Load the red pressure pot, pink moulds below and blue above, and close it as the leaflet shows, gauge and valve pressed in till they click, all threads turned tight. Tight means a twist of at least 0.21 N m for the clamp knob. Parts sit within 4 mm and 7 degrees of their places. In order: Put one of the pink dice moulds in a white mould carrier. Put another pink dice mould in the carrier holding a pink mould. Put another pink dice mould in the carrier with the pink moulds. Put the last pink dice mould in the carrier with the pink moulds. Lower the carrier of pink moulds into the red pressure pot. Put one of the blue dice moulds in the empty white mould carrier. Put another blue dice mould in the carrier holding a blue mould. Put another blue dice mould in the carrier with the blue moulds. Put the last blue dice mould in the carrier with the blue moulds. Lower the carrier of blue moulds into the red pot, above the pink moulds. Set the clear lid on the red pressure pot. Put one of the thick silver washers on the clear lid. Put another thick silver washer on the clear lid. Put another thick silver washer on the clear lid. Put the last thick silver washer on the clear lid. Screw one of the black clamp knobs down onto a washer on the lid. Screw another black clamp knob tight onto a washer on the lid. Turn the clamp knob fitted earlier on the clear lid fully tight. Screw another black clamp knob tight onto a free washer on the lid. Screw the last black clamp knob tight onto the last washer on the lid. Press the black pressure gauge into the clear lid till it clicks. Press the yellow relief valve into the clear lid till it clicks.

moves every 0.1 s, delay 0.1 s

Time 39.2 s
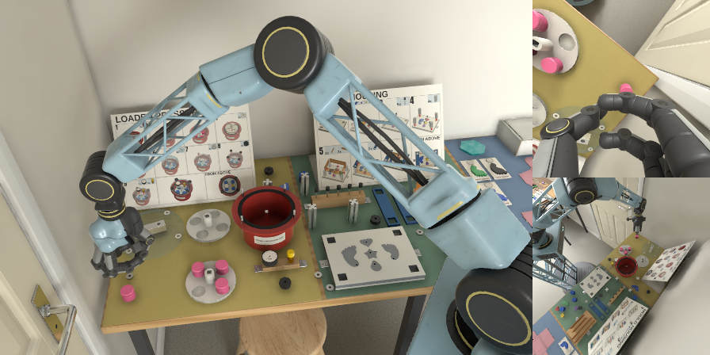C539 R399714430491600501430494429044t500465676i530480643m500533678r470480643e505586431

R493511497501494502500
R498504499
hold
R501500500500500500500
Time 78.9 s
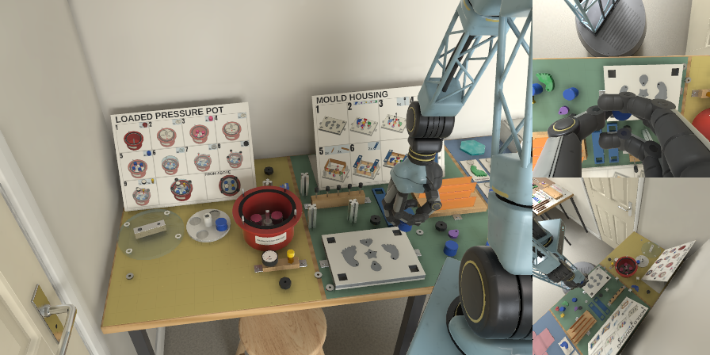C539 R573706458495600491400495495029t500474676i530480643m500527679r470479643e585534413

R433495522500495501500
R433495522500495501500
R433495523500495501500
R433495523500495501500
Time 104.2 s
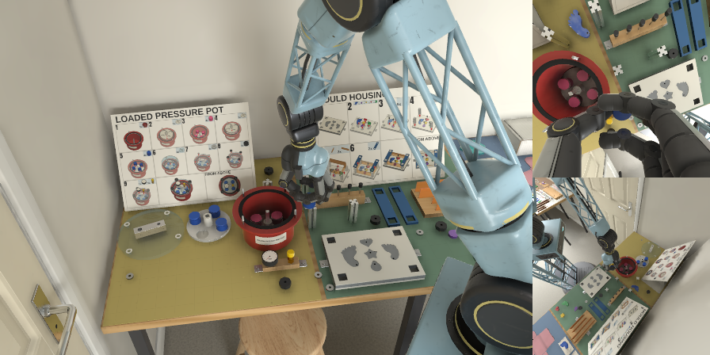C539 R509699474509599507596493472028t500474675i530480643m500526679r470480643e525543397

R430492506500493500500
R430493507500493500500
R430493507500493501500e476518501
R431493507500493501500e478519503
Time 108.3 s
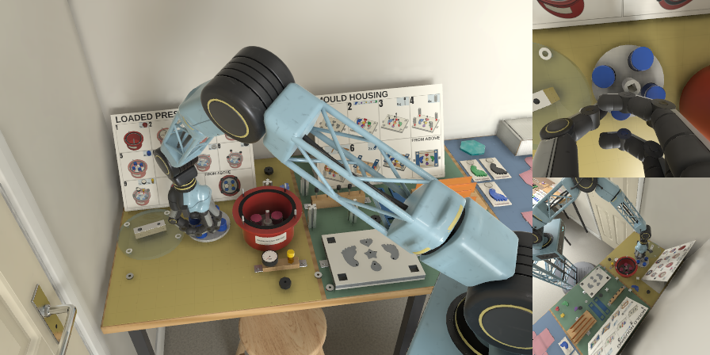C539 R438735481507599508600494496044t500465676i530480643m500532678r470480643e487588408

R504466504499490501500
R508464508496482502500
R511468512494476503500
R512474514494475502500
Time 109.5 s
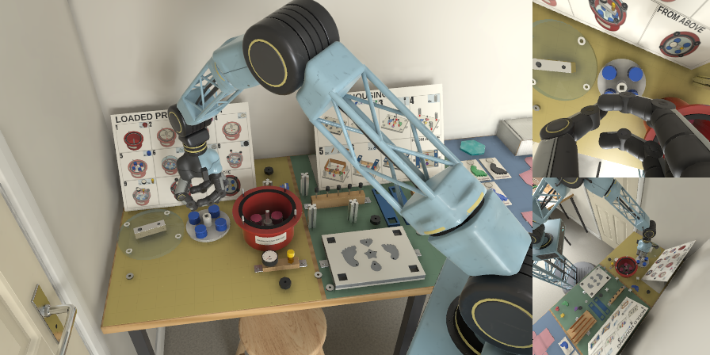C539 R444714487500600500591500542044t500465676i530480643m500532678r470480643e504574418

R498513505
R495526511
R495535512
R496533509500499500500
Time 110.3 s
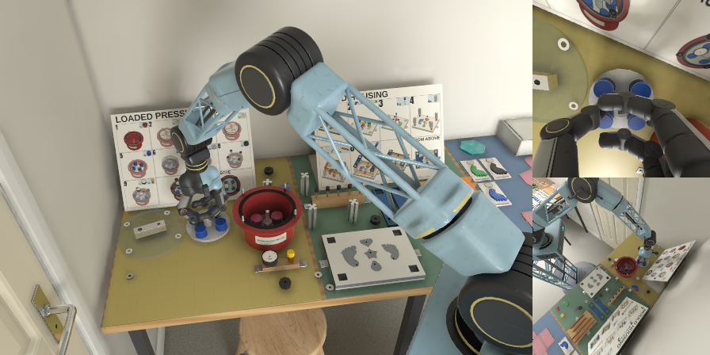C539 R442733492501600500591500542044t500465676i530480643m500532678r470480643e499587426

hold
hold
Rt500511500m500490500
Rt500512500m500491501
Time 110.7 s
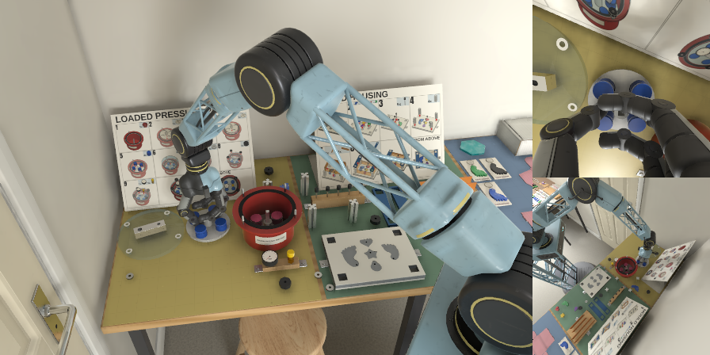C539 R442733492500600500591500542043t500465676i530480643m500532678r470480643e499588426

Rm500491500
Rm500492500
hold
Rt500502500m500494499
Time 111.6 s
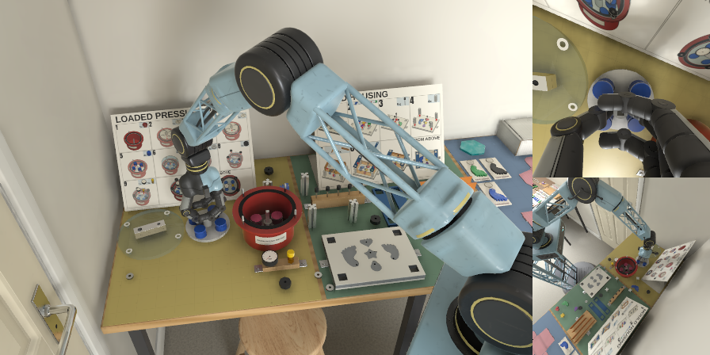C539 R442733491500600500591500542020t500477677i530480643m500520679r470480643e499588426

hold
R500498500
R500484500
R500466500
R500446500
R502436499
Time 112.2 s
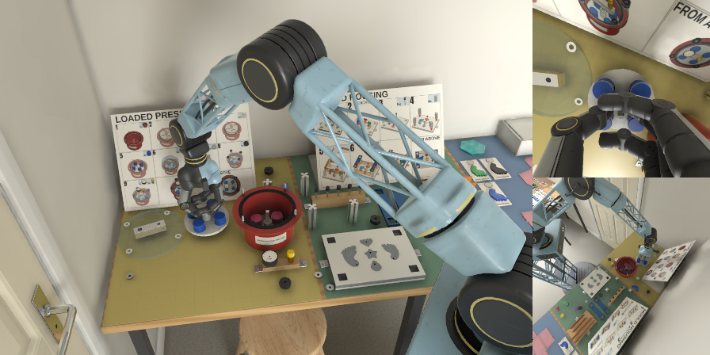C539 R442724491500600500591500543020t500477676i530480643m500520679r470480643e501584424

R507431499500502500500
R517435497500504500500
R537453493500507500500
R556475490499510500500
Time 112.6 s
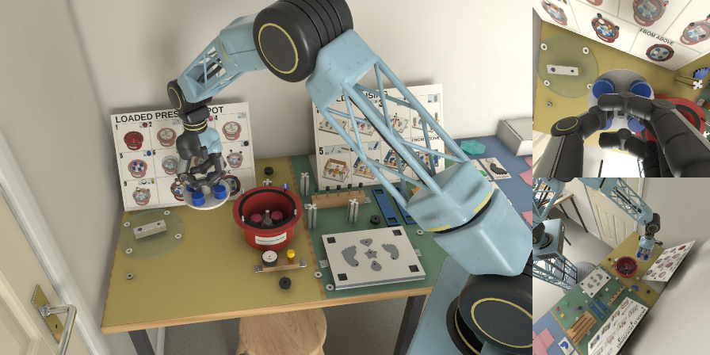C539 R450696490499600501593500538020t500477676i530480643m500520679r470480643e511563415

R567492489499513499500e533467490
R568501488499513499500
R564510488499513499500
R556516489500511500500
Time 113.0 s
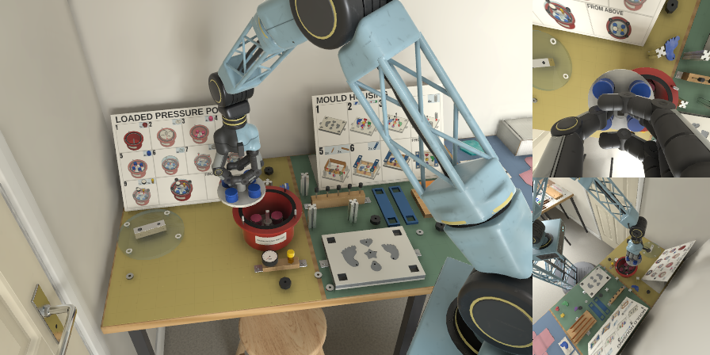C539 R474695485499600500597500522020t500477676i530480643m500520679r470480643e522553411

R537523494500507499500
R516525497
R503517499
R500506500
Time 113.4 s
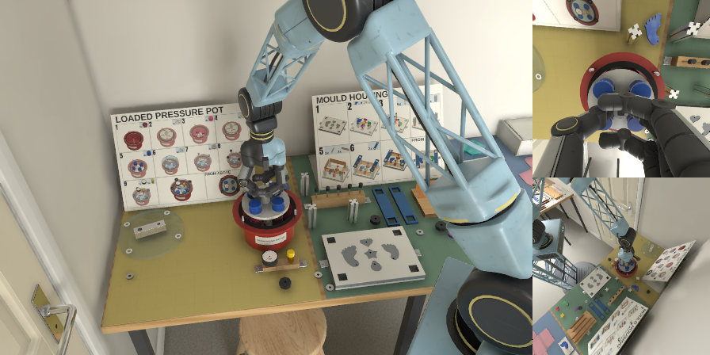C539 R487705483500600500599500514020t500477676i530480643m500520679r470480643e525551413

R501499500500500500500
hold
hold
R501501500
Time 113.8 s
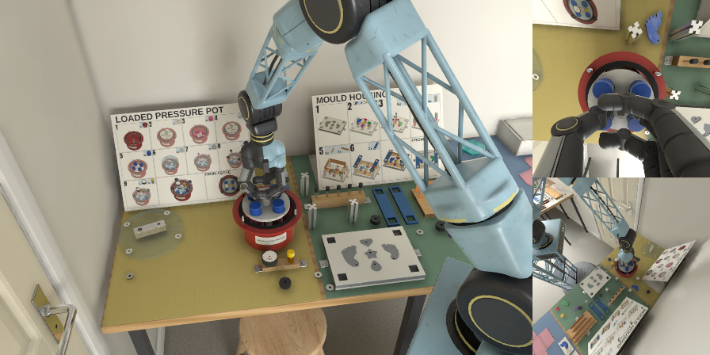C539 R487705483500600500599500514020t500477676i530480643m500520679r470480643e525552413

R502503500
R502505500
R501505500
R500504500
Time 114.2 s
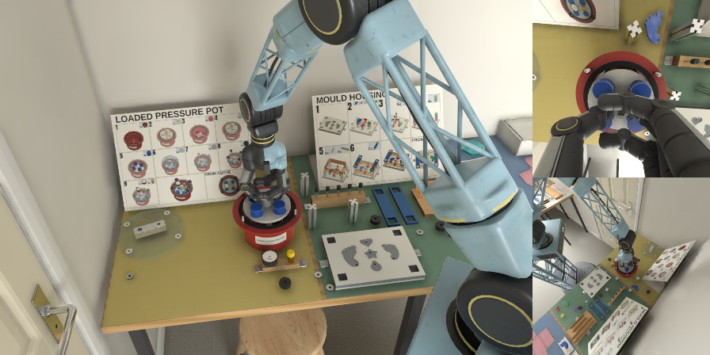C539 R488707483500600500599500514020t500477676i530480643m500520679r470480643e525552414

R500503500
R500505500
R500508499
R500510500500501500500
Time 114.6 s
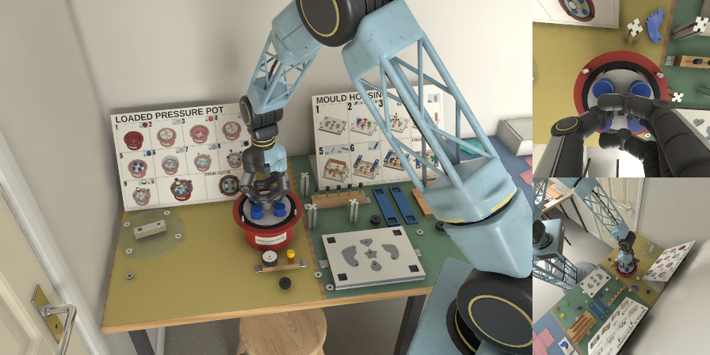C539 R488709483500600500599500514020t500477676i530480643m500520679r470480643e523554415

R500509500
hold
hold
R500499500
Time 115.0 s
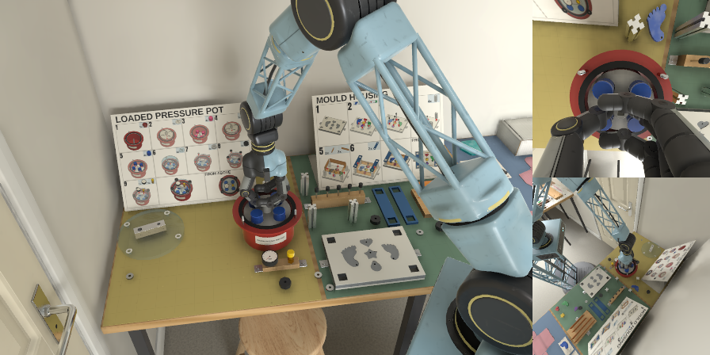C539 R488712483500600500599500513020t500477676i530480643m500520679r470480643e522555416

hold
R500501500
R500507499
R501515499
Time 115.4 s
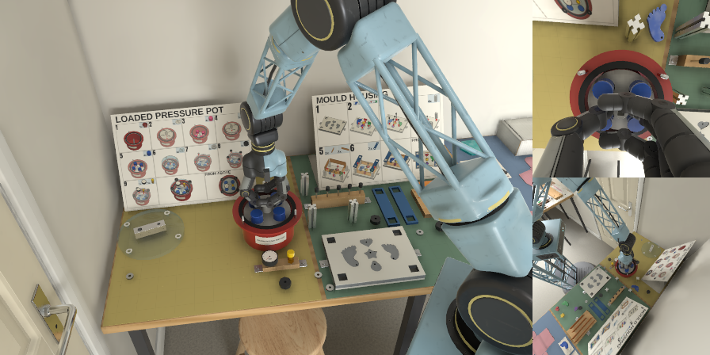C539 R488713483500600500599500513020t500477676i530480643m500520679r470480643e522556417

R500518500
R500515500
R500510500
R501507500
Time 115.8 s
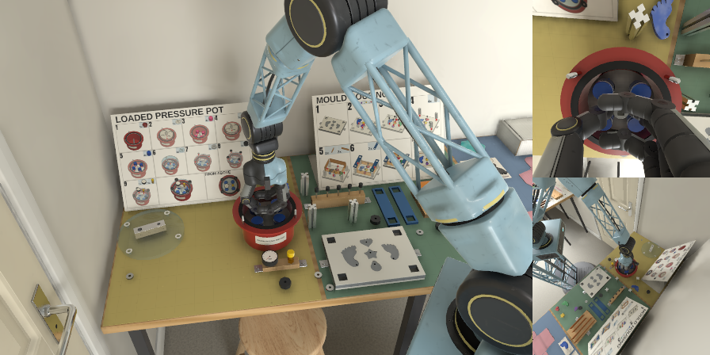C539 R488720483500600500599500513020t500477676i530480643m500520679r470480643e520560419

R500504500
hold
hold
hold
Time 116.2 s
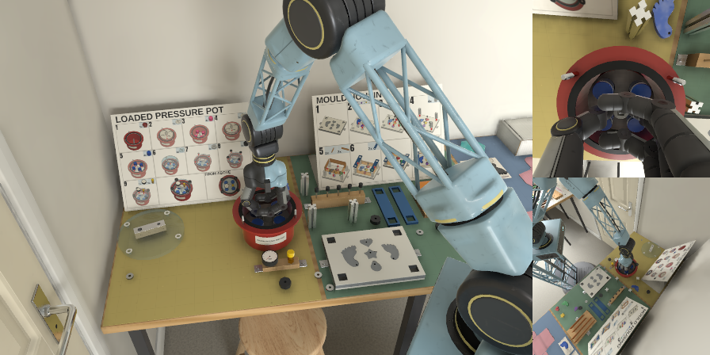C539 R488721483500600500599500513020t500477676i530480643m500520679r470480643e520560420

Rt500488500m500510500
Rt500485499m500508499
Rt500486498m500508499
Rt500492499m500506500
R501501500t500501500m500502500
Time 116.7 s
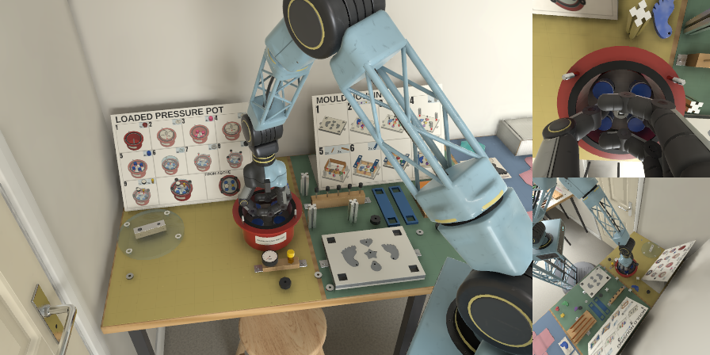C539 R488721483500600500599500513038t500466676i530480643m500527678r470480643e520560420

Rt500505501
R500500500m500499500
Rt500504500
hold
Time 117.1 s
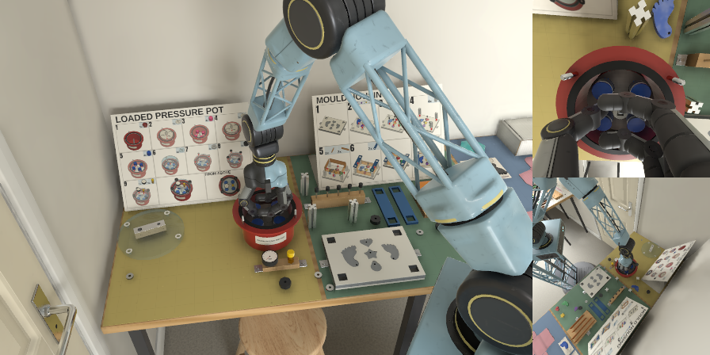C539 R488721483500600500599500513038t500467676i530480643m500529678r470480643e520560420

hold
R500489500t500501500
R500476500
R500465500
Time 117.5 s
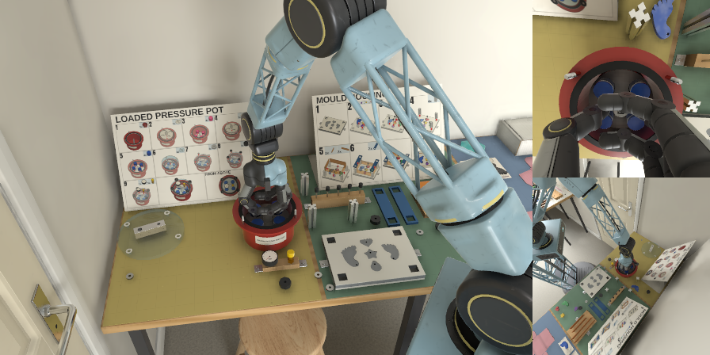C539 R487718483500600500599500513036t500469676i530480643m500529678r470480643e520559419

R501462499e515480486
R500468500
R500476500
R500488500
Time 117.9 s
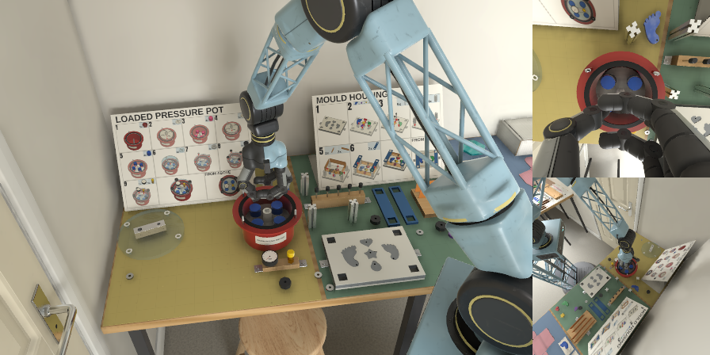C539 R488704483500600500599500513036t500469676i530480643m500529678r470480643e525551413

R500496500
hold
hold
R494493500500491500500t500501500i500528526m500499500r500528526
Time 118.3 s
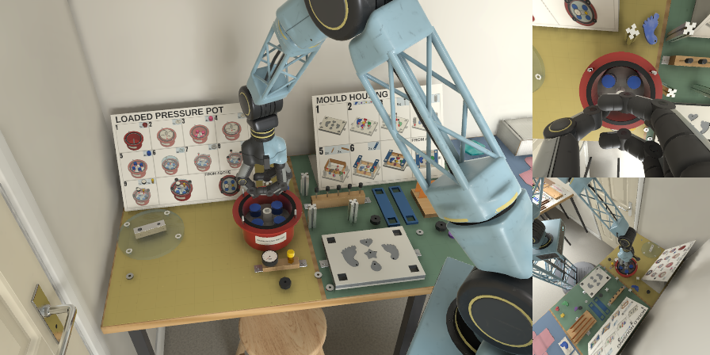C539 R488702483500600500599500513036t500469676i530480643m500529678r470480643e526550412

R488487500500481500500t500497500i500550534m500502500r500550534
R481490500500469500500t500496500i500548528m500504500r500548528
R476499500500460500500i500531512r500531512
R472505500499455500500
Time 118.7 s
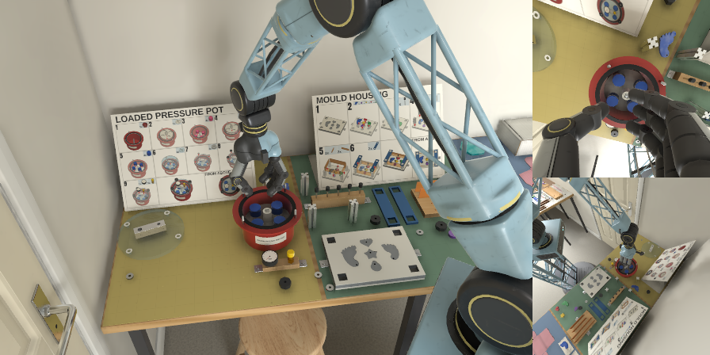C539 R480699483500600500586500552042t500466676i530528677m500532678r470528677e527550413

R472506501500454500500
R472505500500454501500
R472505500500454501500
R471505500499454500500e502513520
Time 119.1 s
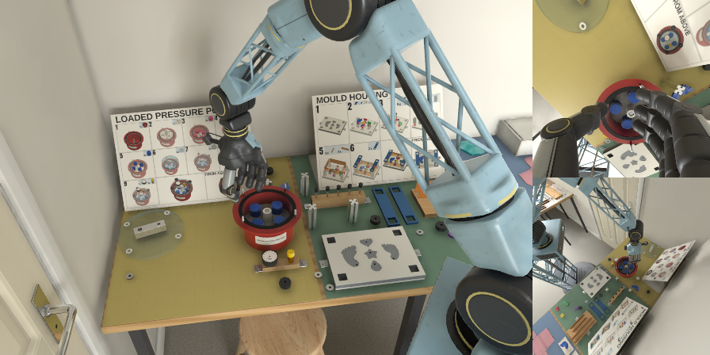C539 R468701483500600500534500594043t500466676i530532678m500532678r470532678e527555420

R472506500499454500500
R471505500500454501500
R472505499500453501500
R472505499500453500500
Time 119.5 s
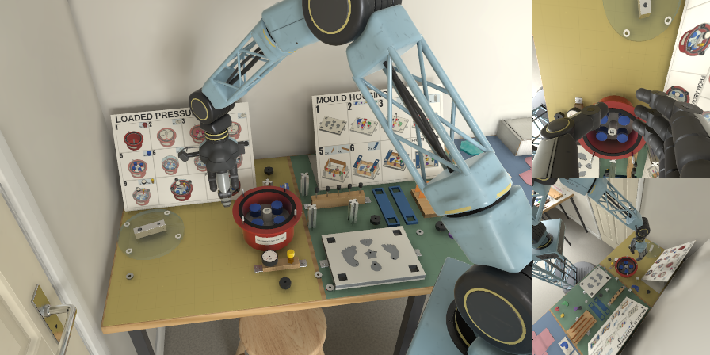C539 R457703483500600500468500595043t500466676i530532678m500532678r470532678e527561428

R472506501500454500500
R472506501499454501500
R471505500499454501500
R472505500500454500500
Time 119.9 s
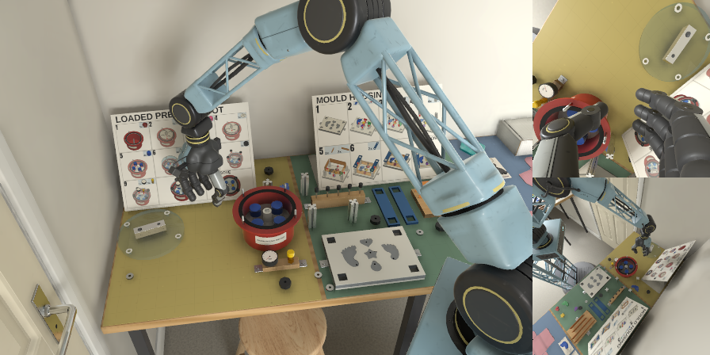C539 R446705483500600500420500560043t500466676i530532678m500532678r470532678e526567433

R471505499500453500500e496523518
R471505499500453501500
R472506501500454501500
R472506500500454500500
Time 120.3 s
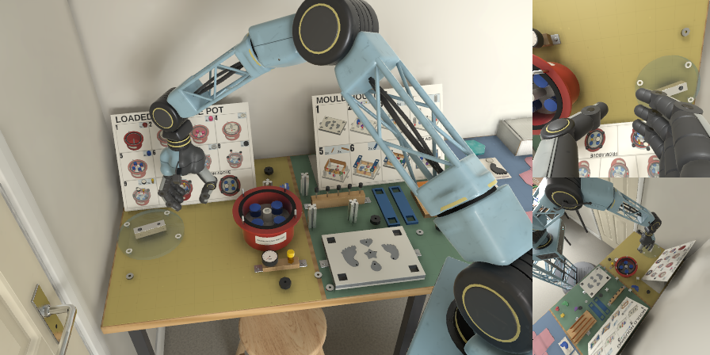C539 R433708484500600500401500488043t500466676i530532678m500532678r470532678e523579442

R471505499500454500500
R471505499500454501500
R472505500500454501500
R472506500500454500500e489531509
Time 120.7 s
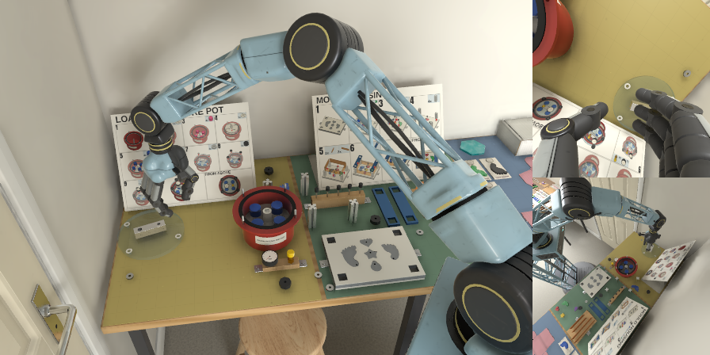C539 R421710484500600500430500429043t500466676i530532678m500532678r470532678e518591446

R472506499500455500500e489532508
R473505500500456500500e489534508
R474504500500457501500
R474506500500458501500
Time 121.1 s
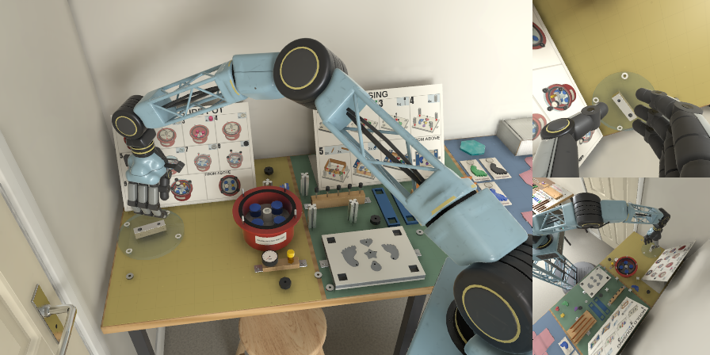C539 R411711484500600500479500402043t500465676i530532678m500532678r470532678e515602449

R475507499500459500500
R479510499500467500500
R486516500500478500500
R493514500500488501500
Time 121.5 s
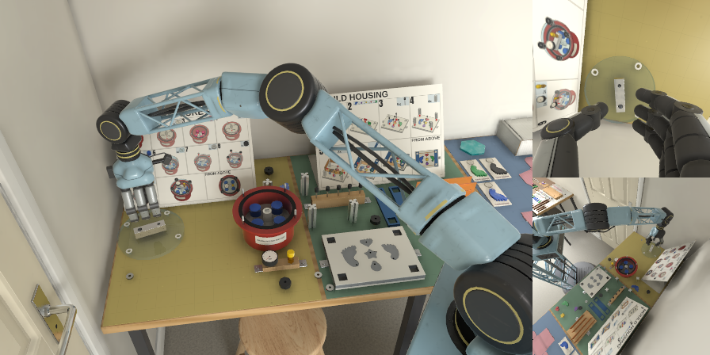C539 R401715484501600500531499405043t500465676i530532678m500532678r470532678e507614448

hold
hold
hold
R500513501
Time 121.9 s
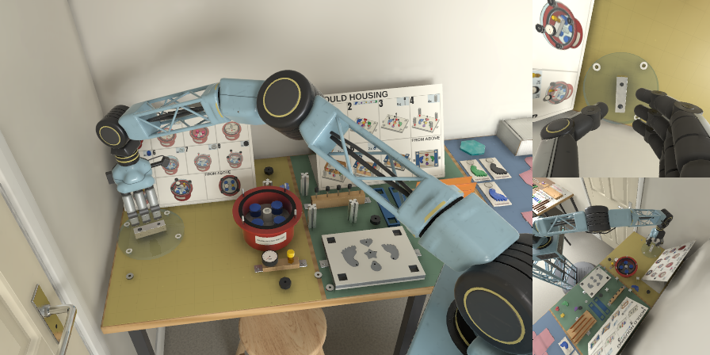C539 R400718484500600500538500407043t500465676i530532678m500532678r470532678e506617448

R501525501
R501532500
R501530500
R500526500501500500500
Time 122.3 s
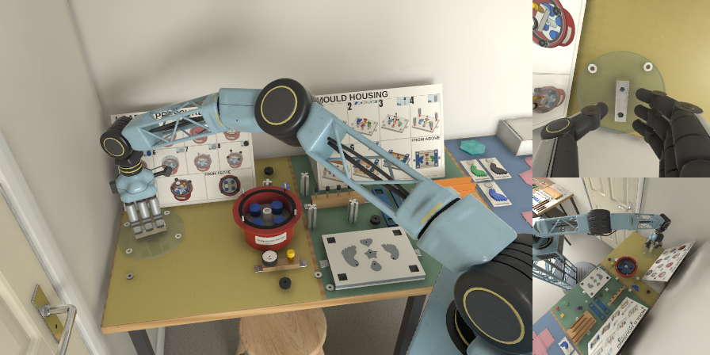C539 R400729484500600499538500407043t500465676i530532678m500532678r470532678e504623448

R500522500e498514501
R500512500e500509502
hold
hold
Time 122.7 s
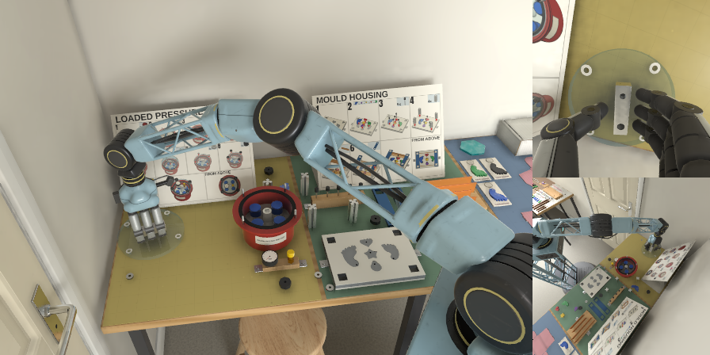C539 R401735484500600500538500407043t500466676i530532678m500533678r470532678e504627448

hold
Rt500501500i500499500m500498500r500499500
Rt500505500i500496500m500495500r500496500
hold
Rt500505500i500496500m500495500r500496500
Rt500505500i500496500m500495500r500496500
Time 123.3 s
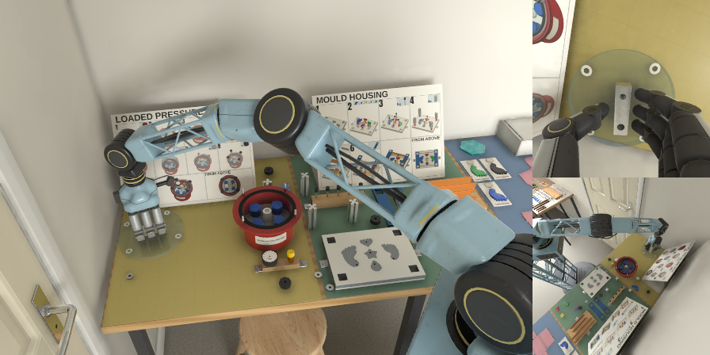C539 R401735484500600500538500407037t500469676i530529678m500529678r470529678e504627448

Rt500504500i500496500m500495500r500496500
Rt500504500i500496500m500495500r500496500
Rt500504500i500496500m500495500r500496500
Rt500504500i500496500m500495500r500496500
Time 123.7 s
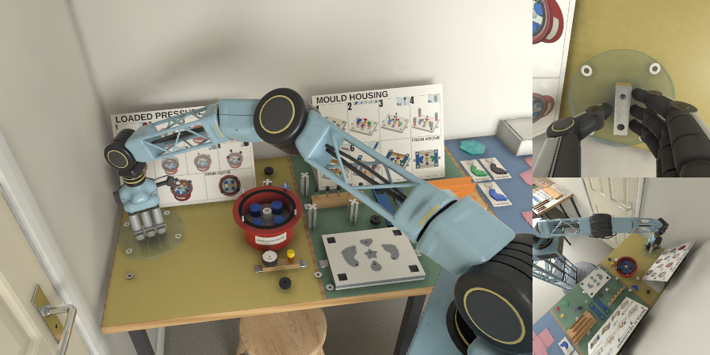C539 R401735484500600500538500407025t500474676i530524678m500523678r470524678e504627448

Rt500504500i500496500m500501500r500496500
Rt500504500i500496500m500501499r500496500
Rt500500501i500501500m500499499r500501500
Rt500509496i500495498m500493498r500496498
Rt500519491i500489496m500487496r500490496
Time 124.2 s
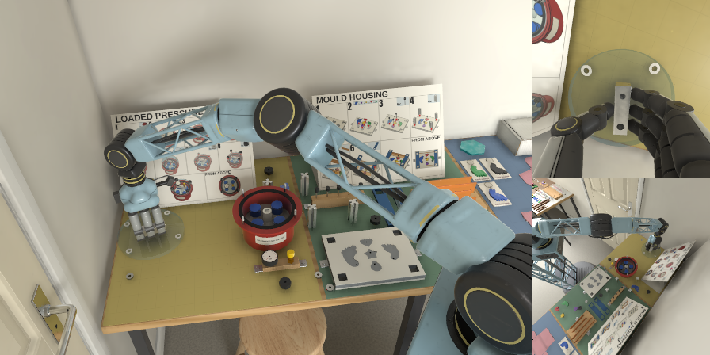C539 R401735484500600500538500407022t500477676i530522678m500522678r470522678e504627448

R500498500t500527487i500484495m500484495r500485495
R500483500t500525488i500485495
R500465500
R500444500m500485495
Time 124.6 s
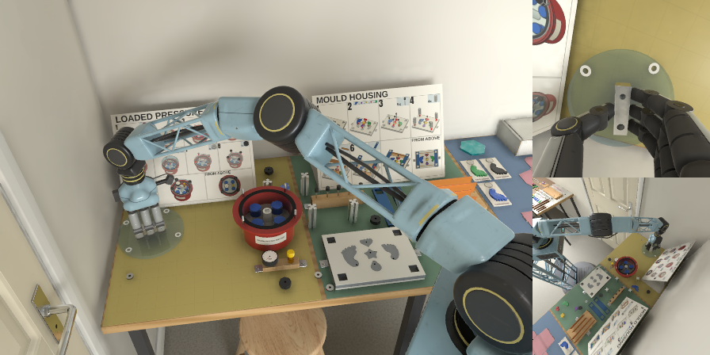C539 R400732484500600500538500407018t500479675i530520678m500520678r470520677e504626448

R502433500500501500500
R514432500500502500500e521456504
R530439499500502500500
R548460501499503500500
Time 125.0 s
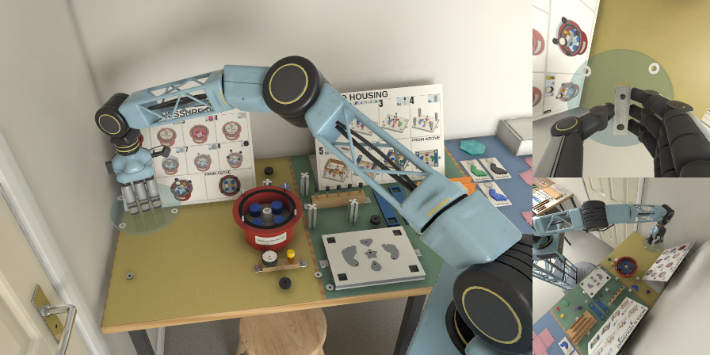C539 R406704484500600501536501407018t500479675i530520678m500520678r470520677e513605449

R559480501499505500500
R566494500499506499500
R570496500499506499500
R573497500499505500500e558465508
